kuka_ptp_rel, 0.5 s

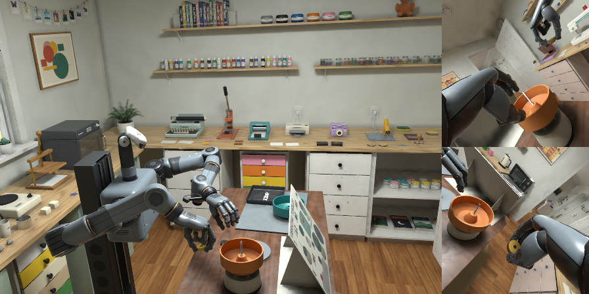R joints 112 130 -86 127 100 -69 14, 441 -459 265, 12 -6 -99, 99 12 12, 22, tips 16 26 124, 25 66 125, 6 63 124, -14 43 56. L joints 92 42 -80 120 21 -49 88, 485 -221 210, 40 -42 -81, -56 59 -58, 44, tips 17 -17 123, 26 -77 124, 6 -77 125, -15 -78 121. Torso joints 542. Base. Camera 688 -1488 943, -15 94 -31, 99 15 -5

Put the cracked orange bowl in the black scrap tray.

R: PTP_REL {A1 -0.09, A2 -0.28, A3 -0.08, A4 -0.01, A5 -0.19, A6 0.10, A7 0.23}
R: GRIP(7.5)
R: SET_thumb({thumb_x -1.0, thumb_y 0.1, thumb_z 0.0})
R: SET_index({index_x 0.0, index_y -1.1, index_z -0.1})
L: PTP_REL {A1 -1.33, A2 -1.58, A3 -2.02, A4 -2.14, A5 -3.57, A6 1.24, A7 1.72}
L: GRIP(43.8)
